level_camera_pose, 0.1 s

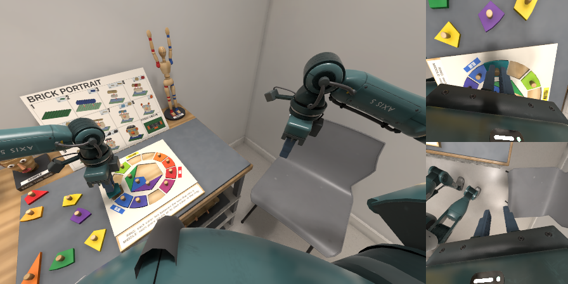R 205 329 302, 0 100 0, 51 1 86, 28. L -331 462 263, -13 99 -11, -32 6 95, 11. Base. Camera 534, 0 71 71, 100 0 0
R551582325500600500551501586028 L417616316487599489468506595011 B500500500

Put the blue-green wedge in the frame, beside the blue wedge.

L418617315487598489466506594000
